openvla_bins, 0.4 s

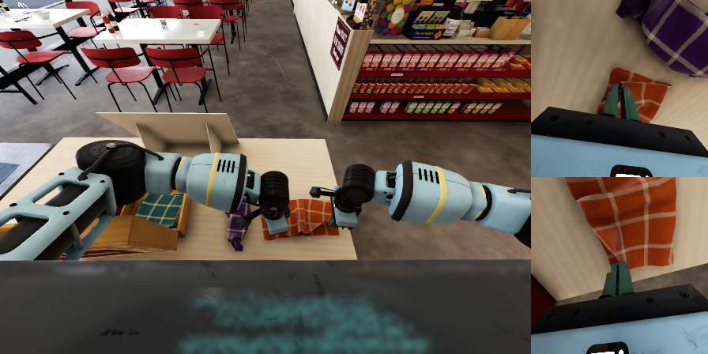R 214 144 617, -1 62 79, 9 -78 62, 2. L 21 160 608, 1 61 79, -27 -76 59, 7. Base. Head 0 52. Camera 623, 0 -62 -78

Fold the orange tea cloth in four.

134 104 125 127 124 124 3 120 101 127 128 137 140 10 128 128 128 128 128
